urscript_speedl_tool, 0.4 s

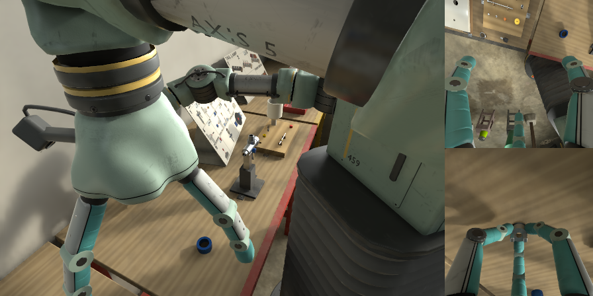R -319 600 626, -3 100 0, 99 3 13, 21, tips 0 -19 146, 17 10 146, -15 9 146. L -72 212 157, 0 100 0, -30 0 96, 142, tips 0 82 147, 71 -41 147, -71 -41 147. Base. Camera 644, -3 57 82, 100 6 0

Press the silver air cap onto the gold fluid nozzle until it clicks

speedl(in_tool([-0.063, 0.142, -0.129, 0.01, -0.21, 0.00]), a=5) # right
rq_move(244) # right
set_thumb([0.000, 0.003, 0.000]) # right
set_index([0.000, 0.000, 0.000]) # right
set_middle([0.002, -0.002, -0.003]) # right
speedl(in_tool([0.001, 0.000, 0.000, 0.00, 0.00, 0.00]), a=5) # left
rq_move(0) # left
set_thumb([0.000, 0.000, 0.000]) # left
set_index([0.000, 0.000, 0.000]) # left
set_middle([0.000, 0.000, 0.000]) # left
set_base([0.000, 0.000, 0.000])
